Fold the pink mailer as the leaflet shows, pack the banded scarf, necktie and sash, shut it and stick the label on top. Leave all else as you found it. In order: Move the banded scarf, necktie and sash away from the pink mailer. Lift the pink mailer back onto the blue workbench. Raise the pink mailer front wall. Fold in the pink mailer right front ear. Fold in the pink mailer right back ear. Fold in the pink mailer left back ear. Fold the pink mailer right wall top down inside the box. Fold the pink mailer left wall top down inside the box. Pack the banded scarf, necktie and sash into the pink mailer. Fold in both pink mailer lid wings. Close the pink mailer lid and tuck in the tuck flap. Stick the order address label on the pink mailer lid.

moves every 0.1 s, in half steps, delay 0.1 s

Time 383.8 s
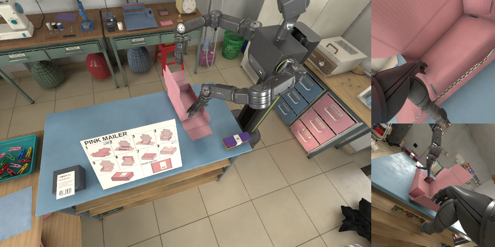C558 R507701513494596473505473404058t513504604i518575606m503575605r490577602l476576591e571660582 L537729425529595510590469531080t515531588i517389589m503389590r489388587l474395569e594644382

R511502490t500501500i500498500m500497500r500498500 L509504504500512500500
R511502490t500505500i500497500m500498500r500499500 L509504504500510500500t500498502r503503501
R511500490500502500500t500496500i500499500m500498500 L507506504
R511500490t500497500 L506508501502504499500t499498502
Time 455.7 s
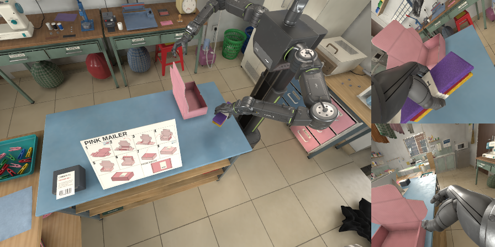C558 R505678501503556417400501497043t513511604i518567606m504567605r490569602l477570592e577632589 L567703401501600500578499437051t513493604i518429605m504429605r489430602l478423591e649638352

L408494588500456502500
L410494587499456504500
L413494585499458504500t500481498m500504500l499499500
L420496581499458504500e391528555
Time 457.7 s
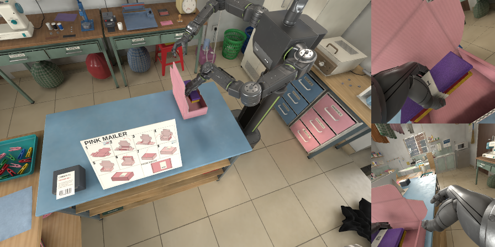C558 R505678501503556417400501497043t513511604i518567606m504567605r490569602l477570592e577632589 L524709448500600499595500530051t513492605i517428605m503429606r489430602l477422590e590652394

L502534499e498504508
L503570497e499514514
L503598495502500500500e501530521
L503600495e504542524
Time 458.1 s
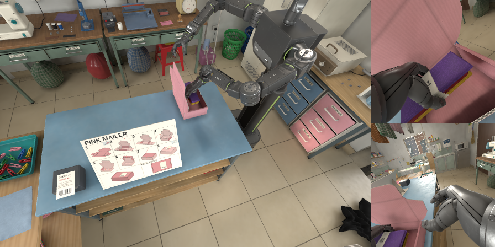C558 R505678501503556417400501497043t513511604i518567606m504567605r490569602l477570592e577632589 L524717448500600499595500530051t513492605i517428605m503429606r489430602l477422590e590653395

L503580495
L503554497
L502534499
L504526499
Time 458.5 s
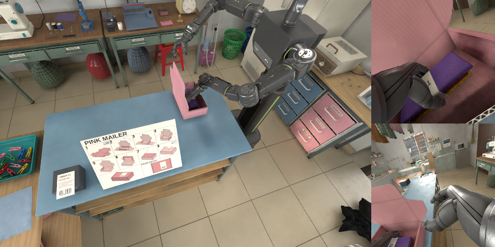C558 R505678501503556417400501497043t513511604i518567606m504567605r490569602l477570592e577632589 L524731447500600500595500530051t513492605i517428605m503429606r489430602l477422590e591660398

L504516499
hold
hold
Lt499482498i500510500l500501500
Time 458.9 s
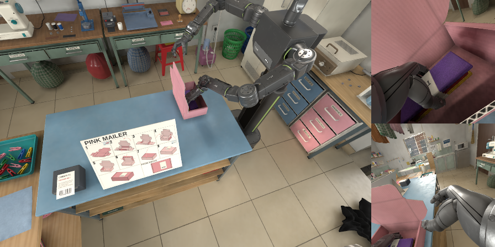C558 R505678501503556417400501497043t513511604i518567606m504567605r490569602l477570592e577632589 L524733447500600500595500530051t513492605i517428605m503429606r489430602l477422591e592662399

hold
Ll500504501
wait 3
L503498497
hold
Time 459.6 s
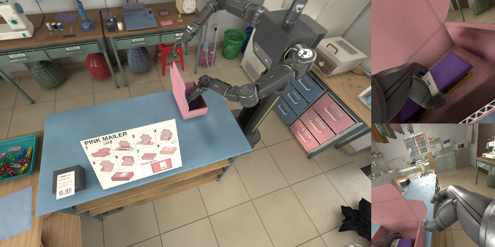C558 R505678501503556417400501497043t513511604i518567606m504567605r490569602l477570592e577632589 L524733447500600500595500530051t513492605i517428606m503429606r489429602l477426591e592662399

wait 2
Lt499486499i500507500m500504500r500503500l500501500
L502500499t500495500i500502500m500501500r500501500
Lt500501500i500499500m500499500r500499500l500499500
L502492500t500501500i500499500m500499500
L504456501t500502500i500498500m500498500r500498500l501500500
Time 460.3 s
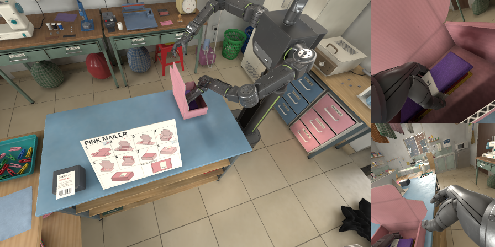C558 R505678501503556417400501497043t513511604i518567606m504567605r490569602l477570592e577632589 L524733447500600500595500530054t513494605i517427606m503428606r489429602l477425591e592662399

L504414499t500502500i500498500m500497500r500497500l500497499e491456477
L507384498t500506500i500494500m500494500r500493500l500494498e489440470
L508376494502498500500i500496500l499495498e487422468
L515386475511496505500t500503500e505422446
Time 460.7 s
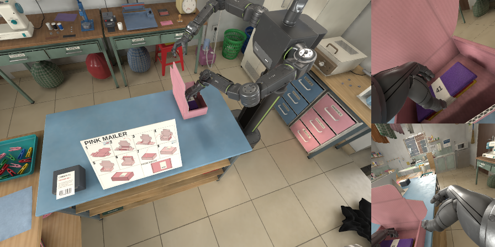C558 R505678501503556417400501497043t513511604i518567606m504567605r490569602l477570592e577632589 L524717447499600500595501530064t513499605i517422606m503422606r489422602l477420590e591653394

L520400453520492509500e529436425
L526424430530490514500l500501501e556464407
L529444419535488517500
L528456412539488518500
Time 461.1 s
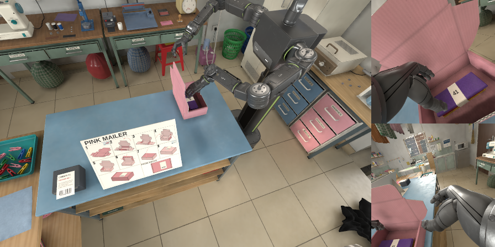C558 R505678501503556417400501497043t513511604i518567606m504567605r490569602l477570592e577632589 L527703440493599512594502535066t513500605i518422606m503421606r489421602l477420590e595645384

L528460412539488518500l500499500
L528462412539488518500
R500500498 L528464412536488519500
R492504490502502500500 L528464412538486520500
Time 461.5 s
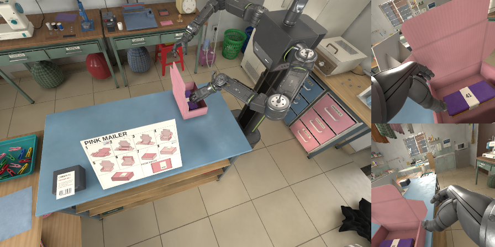C558 R505678501503556417400501497043t513511604i518567606m504567605r490569602l477570592e577632589 L531695423479591536590504543066t513500605i517422606m503421606r489421602l477421590e615645365

R484508482 L528464412538486520500
R476510473 L528464414538488520500
R474512473501502502500 L528464414538488520500
R472512472501504502500 L528464414536488519500
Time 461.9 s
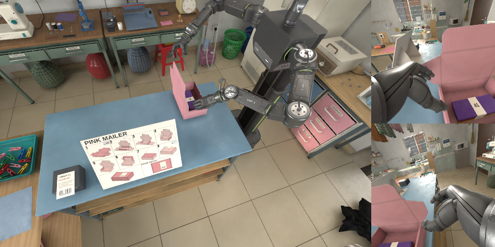C558 R501680497502557418400501498043t513511604i518567606m504567605r490569602l477570592e573634585 L535689409466578553586503551066t513500605i517422606m503421606r489421602l477421590e633645356

R474512473 L525466416536488519500
R472512472 L502470424535488517500
R471512474502504500500 L470480437531490516500
R471512474 L430494460520492511500e452506511
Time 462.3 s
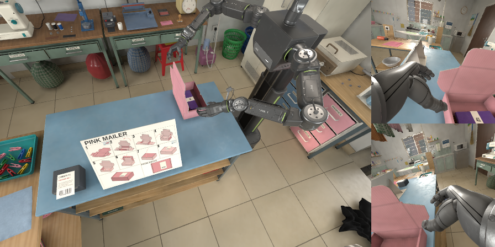C558 R496682492501557418400500499043t513511604i518567606m504567605r490569602l477570592e569637580 L535683396455561565582500557066t513500605i517422606m503421606r489421602l477421590e643643353

R471512474501504502500 L405506483
R480508483 L424506500
L460502504
L491498504
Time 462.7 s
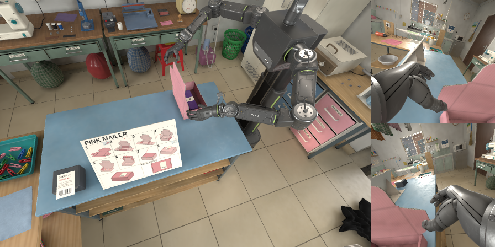C558 R491684489499558418400500501043t513511604i518567606m504567605r490569602l477570592e566639576 L522684394453557567581500558066t513500605i517422606m503421606r489421602l477421590e633644356

R506496501500500500500
L504498501500500500500
hold
hold
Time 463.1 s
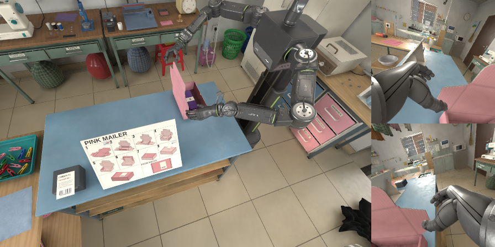C558 R492684489499558418400500501043t513511604i518567606m504567605r490569602l477570592e566639576 L522684394452557567581500558066t513500605i517422606m503421606r489421602l477421590e633644356

hold
hold
hold
R506498500 L503500503
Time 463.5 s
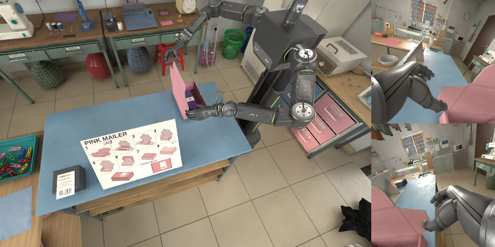C558 R492684489499558418400500501043t513511604i518567606m504567605r490569602l477570592e566639576 L522684394452557567581500558066t513500605i517422606m503421606r489421602l477421590e632644356

R506498500
hold
hold
R504508484t500503500i500497499m500498500r500497500l500499500 L495508513t500498500i500501500m500502500r500503500l500503501
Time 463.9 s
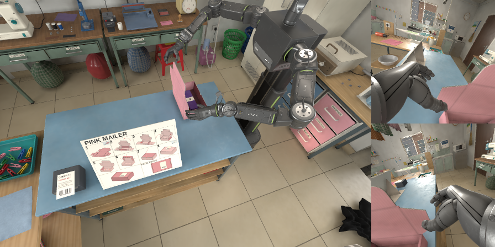C558 R492684489499558418400500501043t513511604i518567606m504567605r490569602l477570592e566639577 L522684394452557567581500558066t513500605i517422606m503421606r489421602l477421590e632644356

R503518470t500505500i500495499m500495500r500495500l500497500 L485518525t500495500i500503500m500504500r500505500l500505502
R502528457t500505500i500495500r500495500 L477528533l500505501
R503530455t500504500i500496500m500496500r500495500l500497500 L475530535t499496500i500503500m500505500r500505500l500505500
R503530455t500504500i500496500m500496500r500495500l500497500 L477530535t499496500i500503500m500505500r500505500
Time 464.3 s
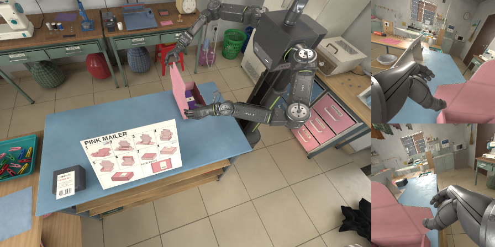C558 R492688483499558418400500501033t513516604i518562605m504563605r490563602l477567592e564644573 L519688399453557567581500558057t513495605i517425606m503426606r489426602l477428592e628649359

R504528458t500504500i500496500m500496500r500495500 L479526534t500496500m500505500r500505500l500504500
R503518472t500504500i500496500m500496500r500495500l500497500 L488518524t500496500i500503500m500505500r500505500l500505500
R503508486t500504500i500496500m500496500r500495500l500497500 L493508513t500496500i500503500m500506500r500505500l500505500
Rt500504500i500496500m500496500r500495500 Lt500496500i500503500m500506500r500505500l500504500
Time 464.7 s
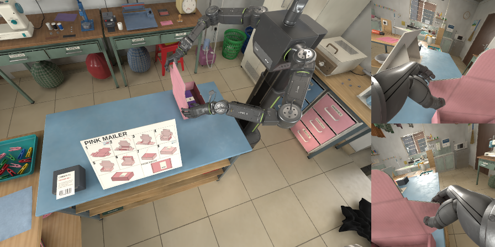C558 R492692477499558418400500501024t513520604i518557605m504558605r490557602l477563592e563649569 L516692403453557567581500558048t513491605i517429606m503432606r489433602l477434592e625653361

Rt500504500i500496500m500496500r500495500l500497500 Lt500496500i500503500m500506500r500505500l500505500
Rt500504500i500496500m500496500r500495500l500497500 Lt500496500i500503500m500506500r500505500l500505500
Rt500504500i500496500m500496500r500495500l500496500 Lt500496500i500504500m500506500r500505500l500505500
Rt500504500i500496500m500496500r500495500l500496500 Lt500496500i500505500m500506500r500505500l500505500
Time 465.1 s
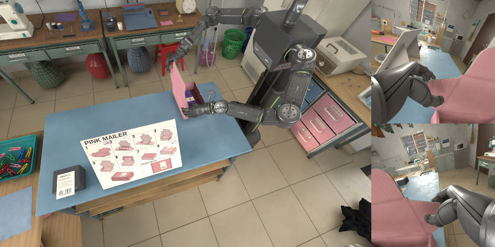C558 R492692477499558418400500501016t513524604i518552605m504553605r490551602l477560592e563649569 L515692403452557567581500558039t513487605i517432606m503439606r489438602l477439592e625653362

Rt500504500i500496500m500496500r500495500l500495500 Lt500495500i500505500m500506500r500505500l500505500
Rt500504500i500496500m500496500r500501500l500494500 Lt500495500i500506500m500507500r500505500l500505500
Rt499504500i500495500m500496500r500502500l500494500 Lt500495500i500507500m500507500r500505500l500505500
Rt499505500i500495500m500496500l500494499 Lt500495500i500507500m500507499r500505500l500505500
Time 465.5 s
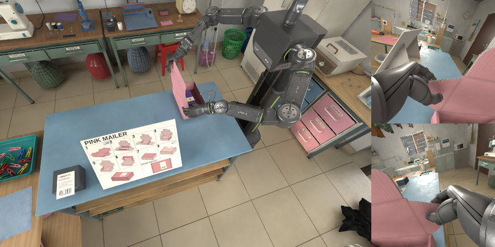C558 R492692477499558418400500501005t513529605i518547605m504548605r489550602l477553592e563649569 L515692403452557567581500558024t513481605i517440606m503448606r489445602l477446592e625653362

Rt500505500i500495500m500495500l500494499 Lt500495500i500507500m500507499r500505500l500505500
Rt500500499m500497500l500494500 Lt500495500i500507500m500506500r500505500l500505500
Rt501508497i500497498m500499499r500498499l500493500 Lt500495500i500507500m500505500r500506500l500505500
Rt502516493i499493496m500497497 Lt500494500i500507500m500504500r500506500l500505500
